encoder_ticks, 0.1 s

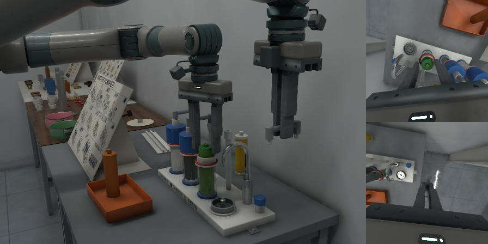R joints 115 22 -123 63 -59 82 14, 753 -220 253, 0 0 -100, 30 -95 0, 10. L joints 91 13 -87 83 90 -93 111, 650 3 154, 0 0 -100, -67 74 0, 50. Torso joints 634. Base. Camera 477 -868 468, 13 95 -27, 99 -15 -4
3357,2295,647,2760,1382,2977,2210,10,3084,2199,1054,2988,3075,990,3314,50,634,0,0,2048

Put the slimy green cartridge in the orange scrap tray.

3357,2295,647,2760,1382,2977,2210,0,3081,2202,1042,2992,3074,1004,3315,50,634,0,0,2048
